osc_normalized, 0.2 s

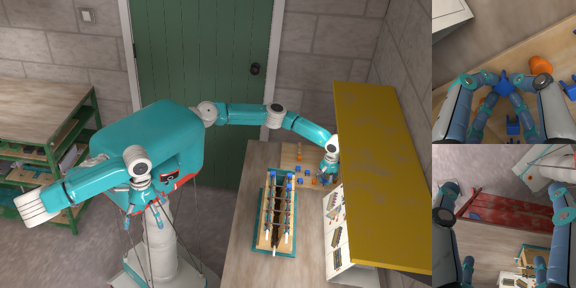R 322 -266 369, 0 1 -100, 0 100 1, 126, tips 0 -73 123, 72 0 123, 0 72 123, -72 0 123. L 512 593 40, 0 0 -100, -65 -76 0, 23, tips 0 17 123, 18 0 123, 0 -19 123, -17 0 123. Base. Camera 1027 -716 1287, -53 58 -62, 73 69 1

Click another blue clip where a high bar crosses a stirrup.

[0.000, 0.000, 0.000, 0.000, 0.000, 0.000, -1.00, 0.000, 0.000, 0.000, 0.000, 0.000, 0.000, 0.000, 0.000, 0.000, 0.000, 0.000, 0.000, 0.000, 0.000, 0.000, 0.000, 0.000, 0.000, 0.93, 0.000, -0.001, 0.001, 0.005, 0.000, 0.005, 0.000, 0.019, 0.000, -0.005, 0.000, 0.005, 0.000, 0.000, 0.000]
